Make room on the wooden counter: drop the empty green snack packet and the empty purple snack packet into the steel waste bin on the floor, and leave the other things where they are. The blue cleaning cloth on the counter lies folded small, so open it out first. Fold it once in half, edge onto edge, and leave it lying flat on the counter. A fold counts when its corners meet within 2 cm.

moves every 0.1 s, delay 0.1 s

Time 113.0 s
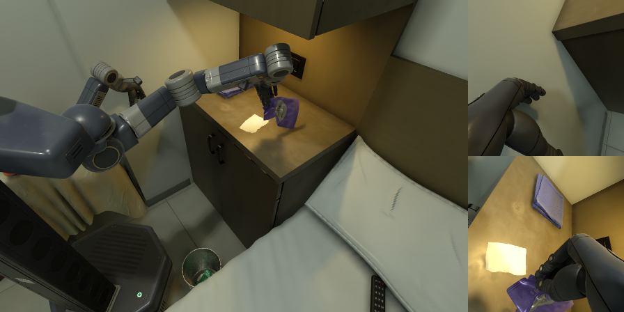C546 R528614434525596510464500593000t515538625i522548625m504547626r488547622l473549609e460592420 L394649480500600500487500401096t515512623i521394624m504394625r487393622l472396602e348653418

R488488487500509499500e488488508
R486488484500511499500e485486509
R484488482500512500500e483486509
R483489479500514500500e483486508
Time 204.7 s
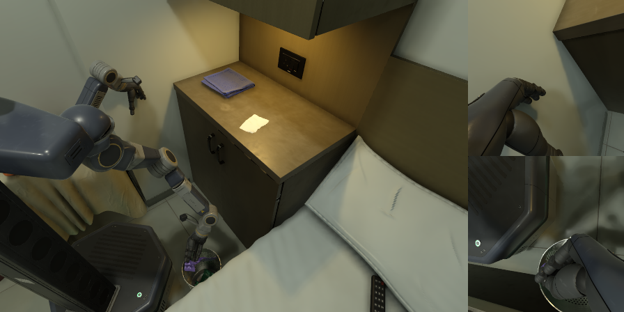C546 R449766356474545415466578552000t511549621i521542623m502555629r488545621l473549609e433663405 L393648480500600500487500401096t515512623i521394624m504394625r487393622l472396602e349653418

R500504500
R501503500
R501502500
R500503500
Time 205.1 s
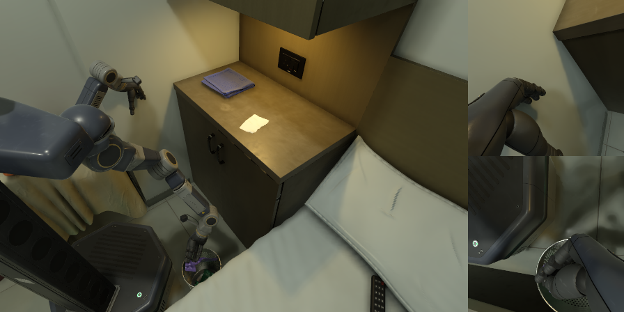C546 R450767356474545415466578552000t511549621i521542623m502555629r488545620l473549609e433664403 L393648480500600500487500401096t515512623i521394624m504394625r487393622l472396602e349653418

R500503500
R500504500
R500504500
R500503500
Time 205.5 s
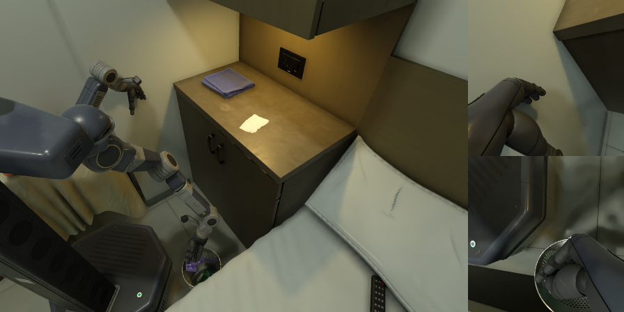C546 R450769356474545415466578552000t511549621i521542623m502555629r488544620l473549609e434665401 L393648480500600500487500401096t515512623i521394624m504394625r487393622l472396602e349653418

R500502500
R500503500
R500503500
R500503500
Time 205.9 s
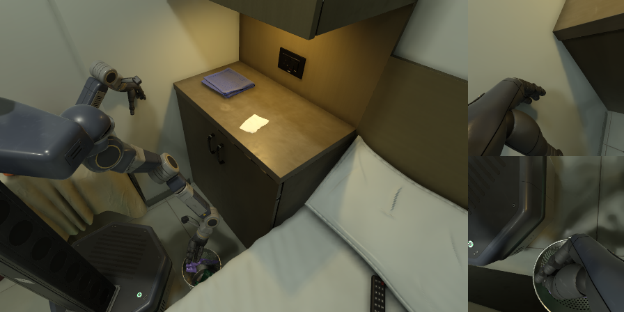C546 R450770356474545415466578552000t511549621i521542623m502555629r488545620l473549609e434665400 L393648480500600500487500401096t515512623i521394624m504394625r487393622l472396602e349653418

R500502500
R500502500
R500503500
R500504500
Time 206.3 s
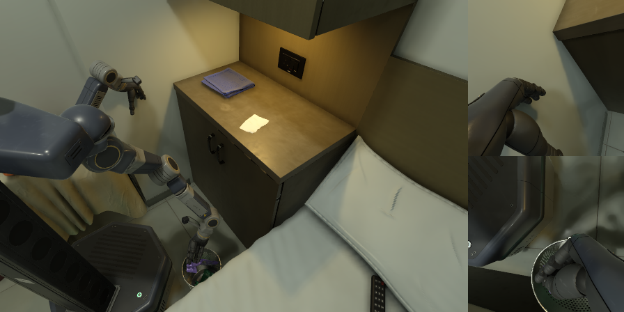C546 R450772356474545415466578552000t511549621i521542623m502555629r488545621l473549609e435666398 L393648480500600500487500401096t515512623i521394624m504394625r487393622l472396602e349653418

R500504500
R501503501
R501502501
R501503500
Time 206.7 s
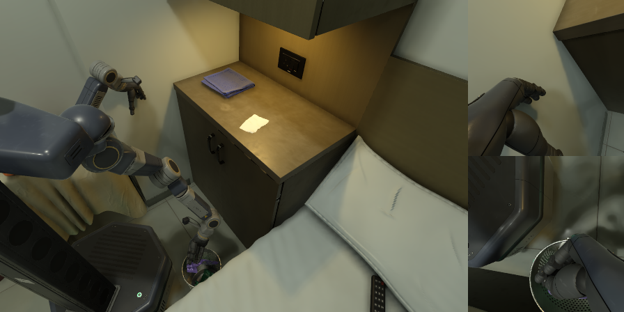C546 R451773357474545415466578552000t511549621i521542623m502555629r488545620l473549609e436667396 L393648480500600500486500401096t515512623i521394624m504394625r487393622l472396602e349653418

R500503500
R500502500
R500502500
hold
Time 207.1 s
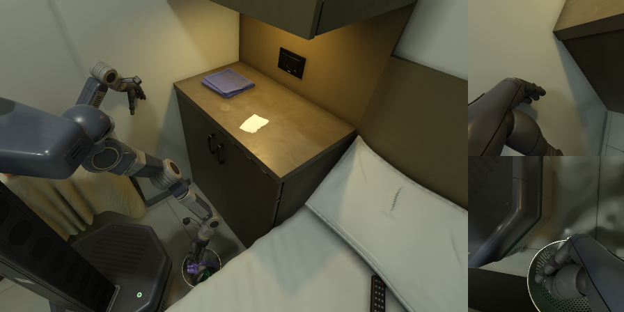C546 R451775357474545415466578552000t511549621i521542623m502555629r488545621l473549609e437667394 L393648480500600500487500401096t515512623i521394624m504394625r487393622l472396602e349653418

hold
hold
R499501500t506511496i499495498m502487494
R500502500t507521489i498489494m503484491r501498499
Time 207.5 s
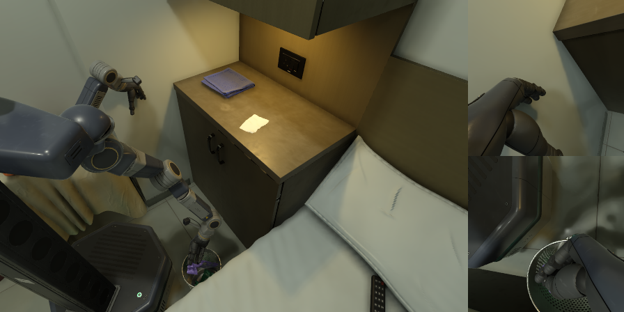C546 R451775357474545415466578552000t511549621i521542623m502555629r488545621l473549609e437668394 L393648480500600500487500401096t515512623i521394624m504394625r487393622l472396602e349653418

R500503500t508528484i497486492m503482490
R500503501r501498499
R500503500t507527484i497485492m498479489
R501503500t509525485i498488493m503480490
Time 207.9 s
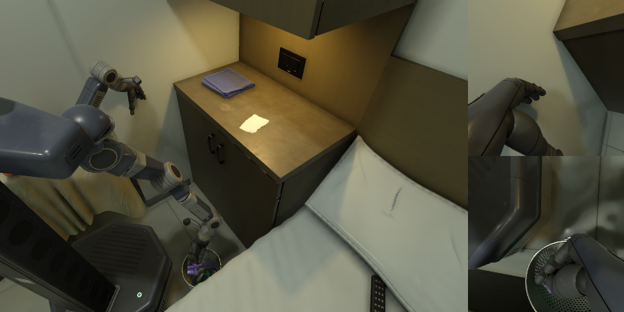C546 R451777357474545415466578552000t511551620i520541622m502556629r489543620l473549609e439668391 L393648480500600500486500401096t515512623i521394624m504394625r487393622l472396602e349653418

Rt507512493i500499499m503491494r498509502l498507501
Rt504485503i501519504m501509497r498524504l497521502
Rt504470504i501532504m502519497r498534503l499529500
Rt503460505i501532503m501522497r500527501l501526499
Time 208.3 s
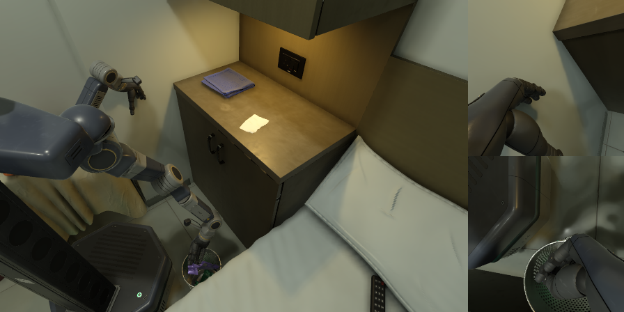C546 R451777357474545415466578552000t512550619i521544622m503559627r487553621l471559611e439668390 L394648480500600500487500401096t515512623i521394624m504394625r487393622l472396602e349653418

Rt504455504m501524497r501528500l502525498
Rt506449502i501532504m501526496r502530499l503527497
Rt505459504i501531504m502527495r503533498l504529496
Rt503467503i501528504m502529494r503535498l505529495
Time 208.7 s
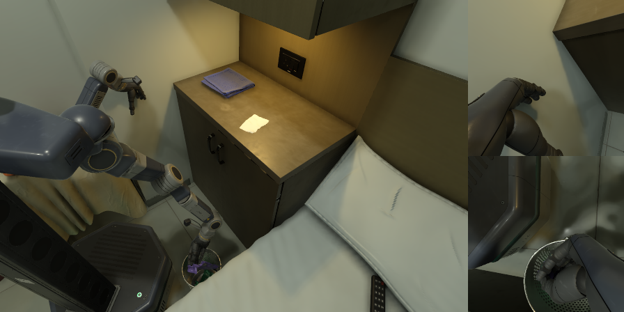C546 R452777357474545415466579552005t512538623i521550622m504566625r488559620l472567611e439668390 L394648480500600500486500401096t515512623i521394624m504394625r487393622l472396602e349653418

Rt503476502i500523503m502529495r503535497l505528493
Ri500522502m501520498r503533498l505527492
Ri500523502m500511502r502534497l504526492
Rm499508502r502535497l504527491
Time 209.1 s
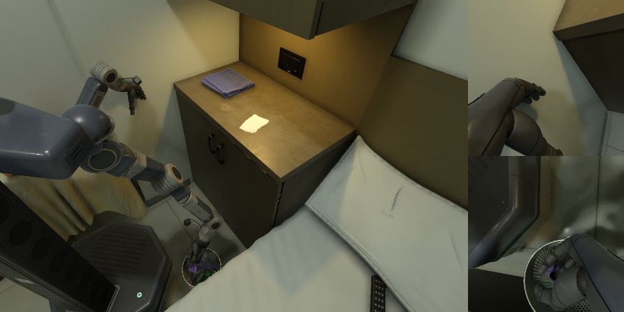C546 R452777357474545415466579552021t513529624i521557624m505572623r489566619l474575610e439668390 L394648480500600500486500401096t515512623i521394624m504394625r487393622l472396602e349653418

Rr502535498l504527491
Rr501535498
Rr501536498
Rm499509502r501537498l503526491
Rm499510503r500538498l503526491
Rm499511503
Rm499513503r500539499
Rm499514503r499540499l502526491
Rm498515503r499541499
Rm498516503r498542499l502527491
Rm498518503r498543499
Rm498519504r498544499l501527491
Rm498520504r497544499
Rm498522504
Rm497523504r496544499l500527491
Rm497524503
Rm497525503
Rm497527503r495544499
Rm497528503l499528491
Rm496529503r494544499
Rm496530503
Rl498528491
Rm496531502r493544499
Rm496532502
Rl497528491
Rm495533502r492544499
Rm495534501
Rm495535501l496528491
Rr491543499
Rm495536500
Rr490543498l495528491
Rm494537500
Rm494538500
Rr489543498l494528491
hold
hold
Rr488543498l493528491
hold
hold
Rr487543498l492528491
Rm493537499
Rr487542498
Rr486542498
Rl491528491
hold
hold
Rr485542498l490528492
hold
hold
Rm492537499r484542498l489528492
hold
hold
hold
Rr483541498l488528492
hold
hold
hold
Rr482541498l487527492
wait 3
Rl486526492
hold
Rr481540498
hold
Rm491536499
hold
Rl485525493
hold
Rr480540498
R499498502
R500496502l485524493
R501493503
R501490503
R502487504
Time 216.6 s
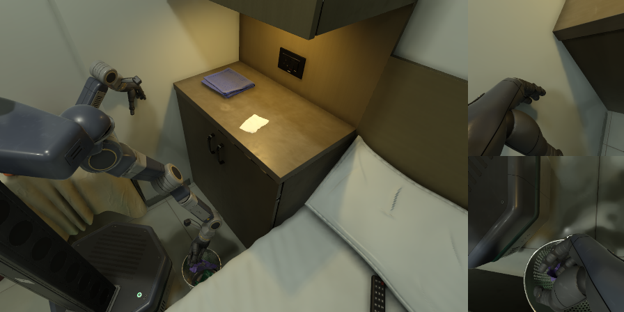C546 R452777357474545415466579552028t514526624i521561624m504578625r488570620l473580610e439668390 L394648480500600500487500401096t515512623i521394624m504394625r487393622l472396602e349653418

R503484505l485523493
R503483505
R499499500500500500500
hold
Rl485523494
Rr480539497
Rl486522494
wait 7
Rm492534498l487521494
hold
hold
Rr480539497
hold
hold
hold
hold
Rl488520494
hold
Rm493534498
Rl488520495
hold
hold
Rl488519495
hold
Rl489519495
hold
hold
Rm494534498r481539497l489518495
hold
hold
hold
hold
Rl490517495
Rr482539497
hold
Rm495533498
hold
hold
hold
Rr483539497l491516495
hold
hold
hold
Rm496532498
Rr484539497
Rl491515496
hold
Rt501503500i500501501m499509501r495512503l498506498
Ri500499501m500491501r499494503l500493499
Rm500489500r500492502l500492499
Rm500488500r500491501l500491499
hold
hold
Rt502503499i500501500m500498499r500502501l500488499
Rt503515496i499495499m501495499r500501501
Rt501503500i500499501m500491500r500494501l500495499
Rm500488500r500491501l500491499
hold
hold
hold
Rt501499500i500502501m500493500r500497502l500503499
Rt503513497i499495499m501495499r500501501l500502500
Rt504527491i499488496m501491498r500499501l500501500
Rt505536485i499483494m501488497r500498500
hold
hold
hold
Ri499484494
Rt501500501i500500501m500492500r500495501l500495499
Rt501499501m500488500r500491501l500491499
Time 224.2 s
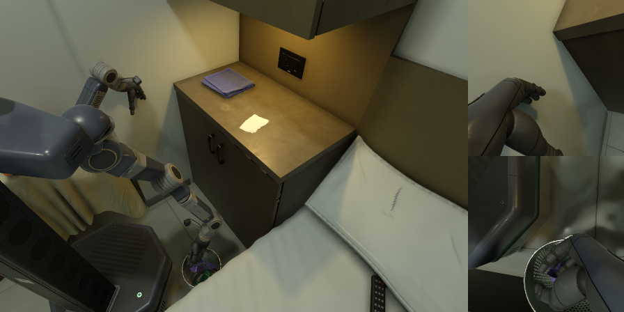C546 R452777357474545415467579552020t514533623i521558624m504577625r488569620l472580610e439668390 L394648480500600500487500401096t515512623i521394624m504394625r487393622l472396602e349653418

Ri500502502
Rt501499502m500488500l500491499
Rr500492501l500490500
Rt501495501i500504501m500493500r500498501l500489500
Rt502510497i500496499m500495499r500500501l500489500
Rt501499501i500501501m500495500r500497501l500498500
Rt501500501m500487500r500496501l500490500
R500499499
Rl500490500
Rr500496500
Rm501487499l501489500
Rt501495501i500502501m501487499r500501500
Rm501486499
hold
Rt501501500i500499500m501496499r500499500
Rt502515495i499492497m501493497r500498500
Rt501500501i500500501m500494499r500496500l501497499
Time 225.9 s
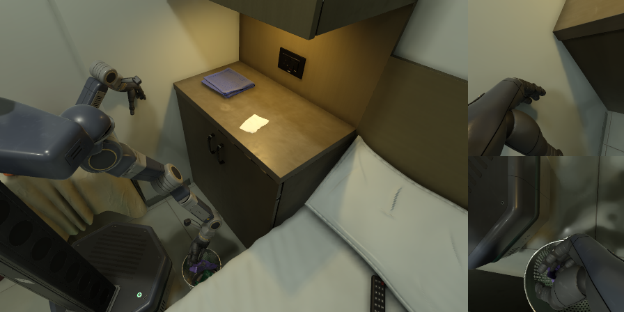C546 R451777357474545415466579552018t515533623i521560625m503572626r488567621l472571610e439669390 L393648480500600500487500401096t515512623i521394624m504394625r487393622l472396602e349653418

Rm500487499l501490499
hold
Rr500496500
Rt501500501l501495499
Rr500496500
Rt501504499i500497499m501496498r500499500l501491500
Rt503518493i499489496m501492497r500498499
Rt501501501i500501500m501493499r500495500l501495500
Rl501494500
Ri500501500
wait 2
Rt501497501m500498499r500501500l501494500
Rt502512497i500493498m501494498r500498500l501491500
Rt503525490i499486495m501490496r500497499
R501499498t505533484i499482492m501487495r500495499
hold
Rt500500501i500501501m500494499r500495500l501494499
Rt500499501
Ri500502501
R501498499l501494500
hold
R502497500t500496501m500499500r500501500l501493500
R502496501t501510497i500494498m500495498r500498500
R502495502t503523490i499487495m501491497r500497499
R503495503t504532485i499483493m501488496r500495499
R503494503
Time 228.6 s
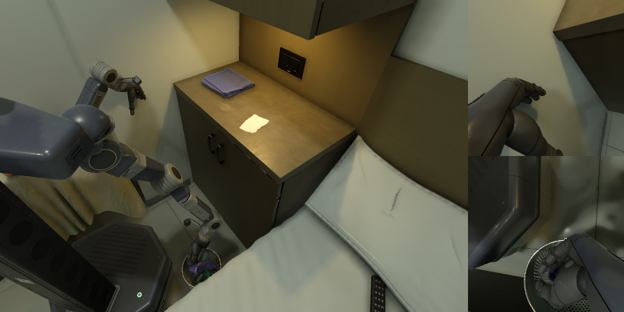C546 R451777357474545415466578552008t515540622i521556624m504569625r488566621l472568610e439669390 L393648480500600500487500401096t515512623i521394624m504394625r487393622l472396602e349653418

R504494504t500494503i500504502m500495500r500496500l501495499
R504494505
R505493506r500496500
Rm500495500
Rr500496500
Rm500498500r500498500
Rt501504499i500497499m500496499r500499500l501494500
Rt500492503i500504502m500496500r500497500l501497500
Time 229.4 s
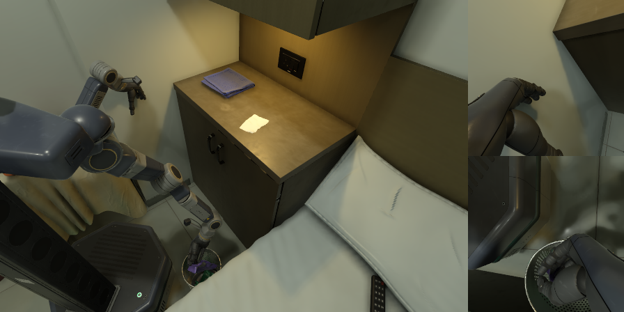C546 R451777357473545415466578552007t515541622i521556624m504568626r487565622l472566610e438668391 L393648480500600500487500401096t515512623i521394624m504394625r487393622l472396602e349653418

Ri500504501m500494500r500496500
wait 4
Rt501499501i500499500m501497499r500499500l501494500
Rt502511496i500494498m501494498r500498499
Rt500494502i500504501m501494499r500496500l501497500
hold
hold
Rt500491502i500506501r500499500l501500500
R506495505m501493499
Rm501492499
Rm501491499
Rm501490498
Rm501489498
Rm501488498
Ri500506501
Ri501507501m501487497
Ri501508501m501486497
Ri501509502m501485497
Ri501510501m501484496
Ri501511501
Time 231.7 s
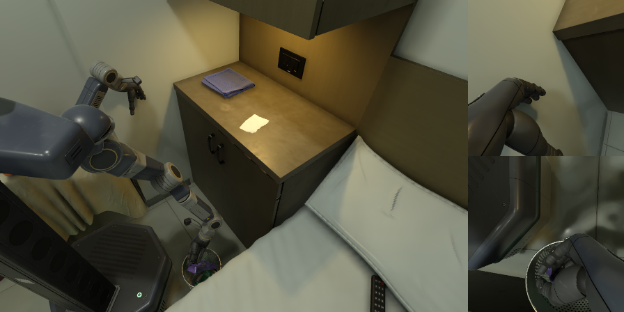C546 R451776357473545415466578552009t515538623i521559625m504566626r487565622l472565610e438668391 L393648480500600500487500401096t515512623i521394624m504394625r487393622l472396602e349653418

Ri501512502m501483496
Ri501513502m501482496
Ri501514502m501482495
Ri501515502m501481495
Ri501516502m501480495
Ri501517501m501480494
Rm501480494
Ri502518501m501479493
Ri502518501
Ri502519501m501479493
Ri501512502m501479493
Ri501512501
Ri501513501m501479492
Ri500506501m501479492
Ri500504500m501479492
Ri500503500m501479492
Rm501479492
Ri500503501
Rt504495502i500507501m500501500
Rt527508498i501522502m500512504r500504501l500501500
Rt546525486i504555494m499544504r498527503l498508500
Rt552545470i505572482m500574491r496557494l492528496
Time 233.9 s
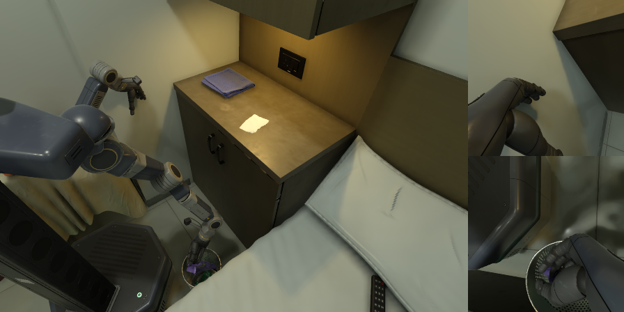C546 R451776357473545415466578552012t517537624i521563625m504564626r487565622l472566610e438668392 L394648480500600500487500401096t515512623i521394624m504394625r487393622l472396602e349653418

Rt546561456i506578475m500583483r496574482l487548484
Rt537568451i506580473m500587478r495580475l486553480
Rt539567451i506585466m501589476l486556477
Rt539566452i505570481m500580484r495579475l485555477
Rt547554462i503541496m500554498r496564488l486550481
Rt554535473i501498489m501511499r498528501l489534492
Rt538525481i500477460m501478470r501486485l497497494
Rt518525481i500478439m501473440r503468448l505471469
Rt486512488i499487453m501476443r504461440l512458447
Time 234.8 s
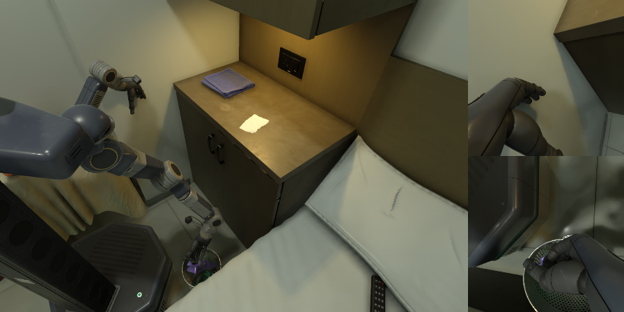C546 R453775358475545414466579551000t553559610i521543594m505548604r488556611l471566604e438667393 L394647480501600501486501401096t515512623i521394624m504394625r487393622l472396602e349652418

Rt483506492i500499471
Rt495503496r500500483l500497476
Rt498501498i500500498m500501496r500500493l500500491
R498500497i500500498m500500498r500500497l500500498 Ll499499499
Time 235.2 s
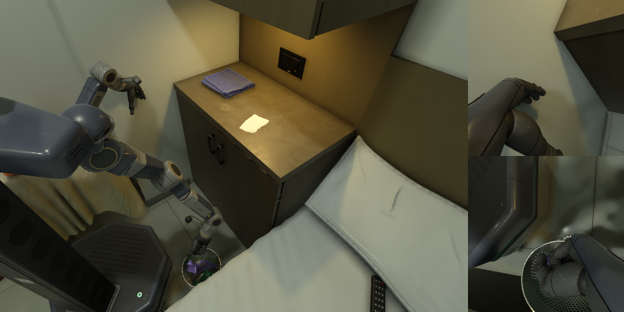C546 R453775359475545414466579552000t536564603i521542565m506540565r490536563l478538557e439667392 L393648480500600501487501401096t515512623i521394624m504394625r487393622l473396603e348653418

Rt498501499i500500498r500500498l500500498 Ll498499499
Rr500502497l500500498
Ll499498499
Rt500501499r500501498
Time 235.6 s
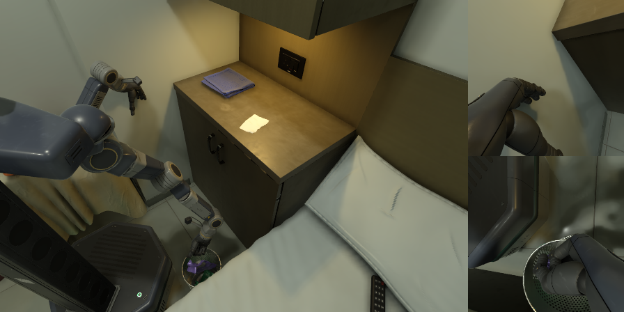C546 R453776358474545415466579552000t535564603i521542564m506540564r490538559l478537555e438668392 L394648480500600500486500401096t515512623i521394624m504394625r487393622l472398604e349653418

hold
hold
hold
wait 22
R502493501505503496500
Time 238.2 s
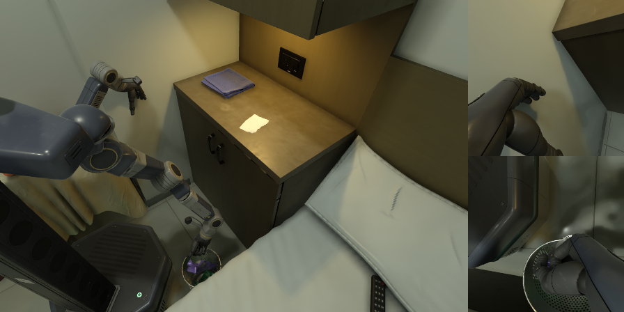C546 R453775358474545415466579552000t535565602i521542564m506540564r490538559l478537554e438668392 L394648480500600500486500401096t515512623i521394624m504394625r487393622l471396602e349653418

R503487500510507492500e492487532
R502485499511509490500e498483531
R501486498511510490500
R501487497511509490500e503487516
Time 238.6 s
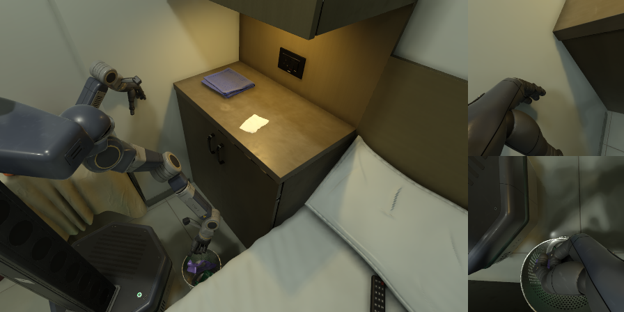C546 R454771359472560425482574565000t535565602i521542564m506540564r490538559l478537554e437661405 L393648480500600500486500401096t515512623i521394624m504394625r487393622l472396602e349653418

R501489497512509489500e502492510
R502491497512509489500
R502492496512509490500
R502492497512510490500
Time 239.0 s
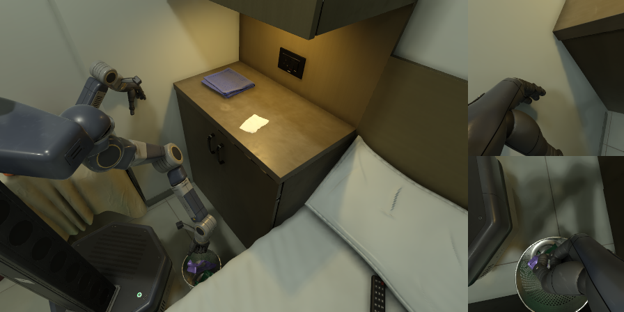C546 R455767358473576441503562579000t535565602i521542564m506540564r490538559l478537554e440658408 L393648480500600500486500401096t515512623i521394624m504394625r487393622l472396602e349653418

R501493496512510490500e506500496
R500494497512509490500e497506494
R500495496512509489500e492510492
R501495496512510489500e491512490
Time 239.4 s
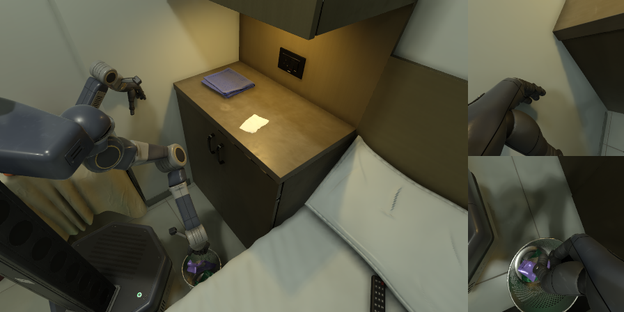C546 R455765358478589460523545587000t535565602i521542564m506540564r490538559l478537554e440660405 L393648480500600500486500401096t515512623i521394624m504394625r487393622l472396602e349653418

R501495496512510489500e496510489
R501495497512510489500
R500495497512509490500 Ll500499499
R500496497508506493500
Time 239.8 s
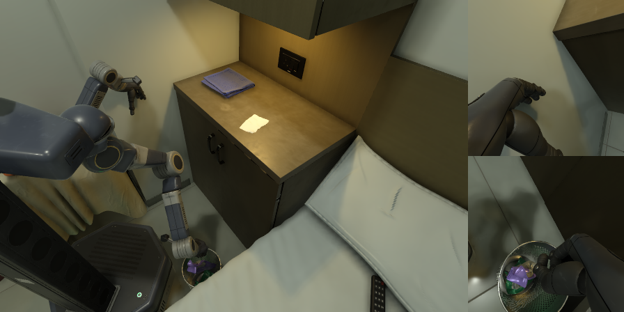C546 R456763357489597480542523588000t535565602i521542564m506540564r490538559l478537554e440663400 L393648480500600500486500401096t515512623i521394624m504394625r487393622l472396602e349653418

hold
Ll499498499
R499500500
Ll499498499
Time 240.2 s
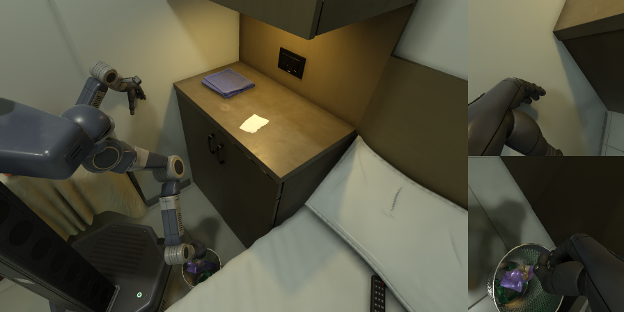C546 R457763357492599485546517587000t535565602i521542564m506540564r490538559l478537554e440664399 L393648480500600500487500401096t515512623i521394624m504394625r487393622l472397603e349653418

Rt502502500i500496507m500499503
Rt515512495i501511539m500501526r500496510l501499503
Rt522524486i505556555m499535558r498512546l499502526
Rt519532477i508599528m499594548r494562561l490531549
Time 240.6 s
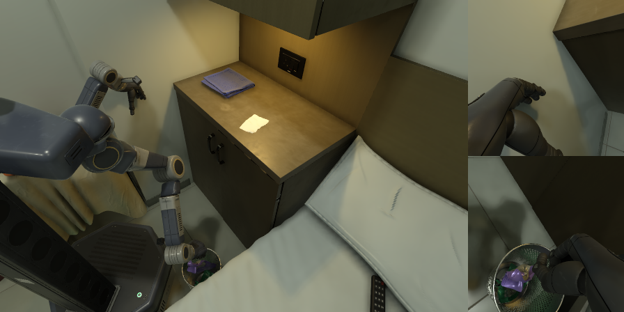C546 R456763357492599485546517587000t544570602i521541588m506538580r490535565l478536556e440664399 L393648480500600500487500401096t515512623i521394624m504394625r487393622l472396602e349653418

Rt507529475i505587499m499611510r492607528l482576534
Rr494595494l481582505
Rt500507491m500521488r499541485l490547490
Rt503499500i497499502m500498501r500508494l499512493
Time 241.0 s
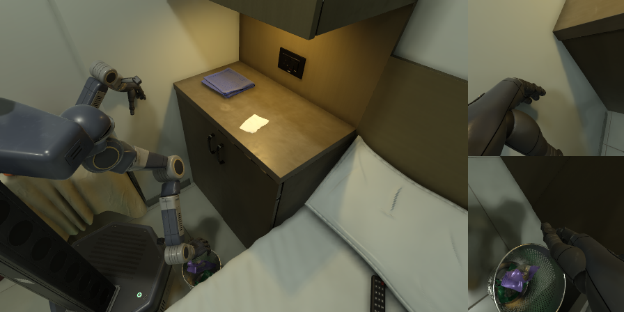C546 R456763357492599485546517587025t558602575i527637603m504649607r483636605l460611595e440664399 L393648480500600500487500401096t515512623i521394624m504394625r487393622l472396602e349653418

Rt502487509i491472519m499469517r501483511l501497502
Rt493474514i490438526m500422506r503439512l505470512
Rt480462511i494420517m501408474r506409482l513434497
Rt468457499i498442505m502432455r506424456l516432472
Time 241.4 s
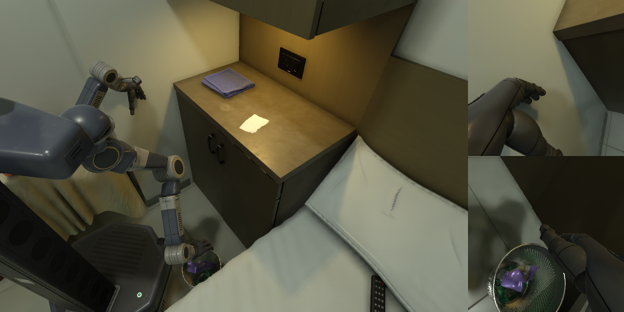C546 R456763357492599485546517587000t555586587i517597626m504590624r485596620l463597602e440664399 L393648480500600500487500401096t515512623i521394624m504394625r487393622l472396602e349653418

Rt473467493i501467496r504465450l509457458
Rt483479494i501488497l506487471 Ll500499499
Rt491491498
R499500499t495498498i500498499m501499494r500500497l501500495
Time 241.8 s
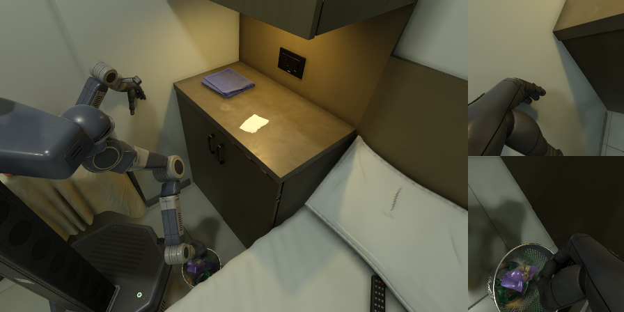C546 R456763357492599485546517587000t525545583i517550625m506544580r490540568l477538564e440664399 L393648480500600500487500401096t515512623i521394624m504394625r487393622l472396603e349653418

R497511499t497499498i500499500 Ll499498499
R494524499
R491531498t499500498e493511483 Ll499498499
R491531498e493511481
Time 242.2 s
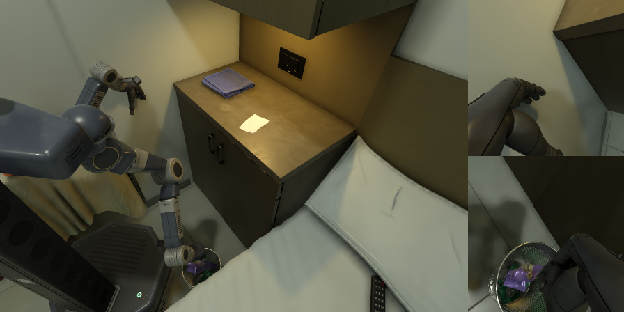C546 R455770356492598485546517587000t521544581i517548624m506543574r490540566l478539560e438667394 L393648480500600500487500401096t515512623i521394624m504394625r487393622l472396602e349653418

R494523499
R494519499
R497507498
R500503499 Ll500499499
